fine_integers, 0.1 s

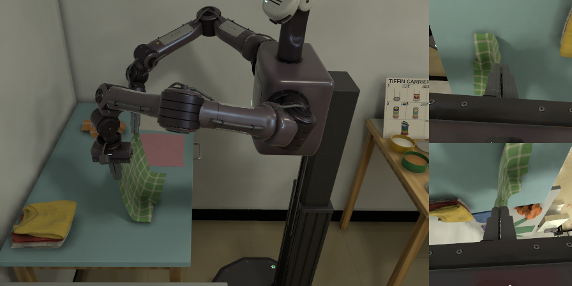R 544 -154 1076, 0 61 -79, -100 6 5, 2. L 560 108 1079, -5 -9 -100, 100 -6 -4, 2. Base. Camera 309 1056 1868, -4 -82 -57, -100 2 4
54430,-15389,107644,-17773,19193,6554,174,56034,10841,107947,22622,21280,-1463,172,0,0,0

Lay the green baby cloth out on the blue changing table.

56015,-15502,106639,-17783,19226,6573,0,57664,10711,106888,22688,21344,-1581,0,-12,-6,-2
